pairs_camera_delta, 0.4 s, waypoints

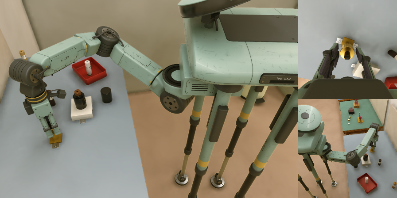R -353 98 885, 0 71 70, -51 -61 61, 50. Base. Camera 767, 0 -71 -70

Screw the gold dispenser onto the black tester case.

position x=+0 y=+3 z=+3 rotation rx=+0.0 ry=-0.4 rz=-0.4 grip=-23 | base forward=+0 left=+0 turn_left=+0.0
